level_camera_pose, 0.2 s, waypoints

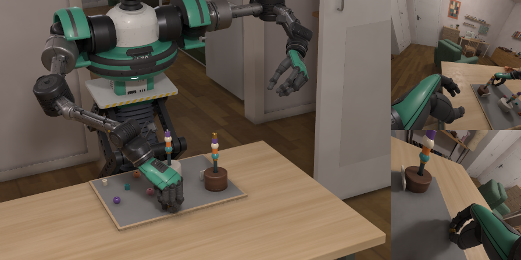R -104 860 1440, 0 100 0, 90 0 -44, 7, tips 15 33 125, 24 56 126, 6 54 126, -10 40 66, -21 39 59. L 207 683 1785, -67 64 -36, -48 -1 88, 31, tips 15 -24 125, 24 -70 125, 6 -70 125, -10 -40 66, -21 -39 60. Base. Camera 884, -2 41 91, 100 4 0
R474715610500600500590500456007t500500500i500500500m500500500r500500500l500500500 L552671696433564464452499588031t500500500i500500500m500500500r500500500l500500500 B500500500

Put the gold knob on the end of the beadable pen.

R474714611500600500590500456000t501507498i499495499m500499500r500500497l500500498 L551671696432564464452499588031i500501500l501500501
